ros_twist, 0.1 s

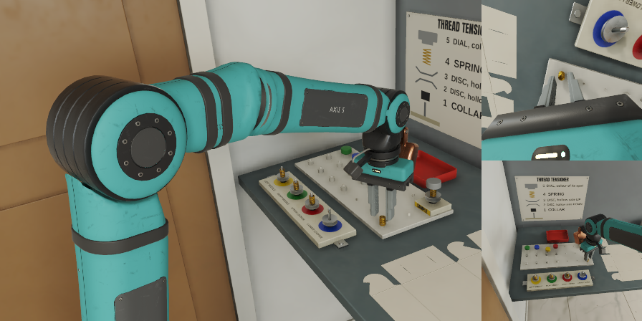R 644 272 44, 0 0 -100, -51 86 0, 23. Camera 163 -444 600, 24 87 -43, 94 -32 -14

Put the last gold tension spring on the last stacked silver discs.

twist: {linear: {x: 0.006, y: -0.007, z: -0.023}, angular: {x: 0.00, y: 0.00, z: 0.00}}
gripper: {position: 0.023}
